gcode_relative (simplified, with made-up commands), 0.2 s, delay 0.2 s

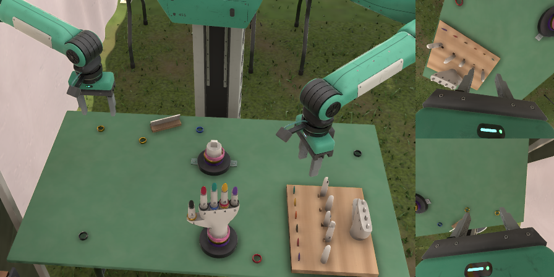R 434 -259 172, -1 1 -100, 8 -100 -1, 70. L 547 318 177, 0 1 -100, -89 -45 0, 50. Base. Camera 1388 207 1094, -69 -12 -71, -16 99 -1

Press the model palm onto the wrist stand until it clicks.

T2 G91 G1 X16.4 Y35.4 Z-4.4 A-0.3 B-0.2 C15.9 S50.4
